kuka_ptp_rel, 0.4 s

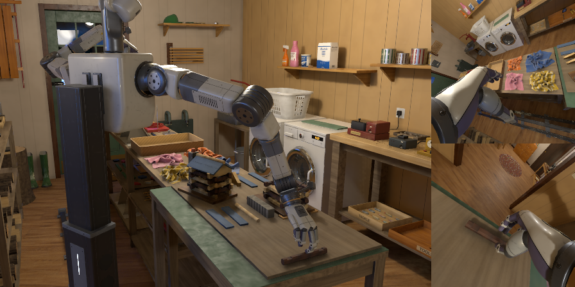R joints 0 82 -58 80 49 -56 145, 208 -695 59, 0 0 -100, -49 -87 0, 29, tips 15 25 124, 24 69 125, 7 69 125, -10 40 66, -21 39 60. L joints 107 76 -69 110 -94 93 -147, 480 380 611, 0 0 -100, -100 0 0, 96, tips 15 12 123, 21 -106 124, 4 -106 125, -13 -107 122, -28 -104 102. Torso joints 929. Base. Camera -917 -1132 685, 79 56 -23, 58 -82 0

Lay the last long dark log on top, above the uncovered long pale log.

R: PTP_REL {A1 0.71, A2 -5.12, A3 0.15, A4 -5.71, A5 -1.96, A6 0.66, A7 -1.38}
L: PTP_REL {A1 -0.01, A2 0.05, A3 0.00, A4 0.00, A5 0.02, A6 -0.02, A7 -0.04}
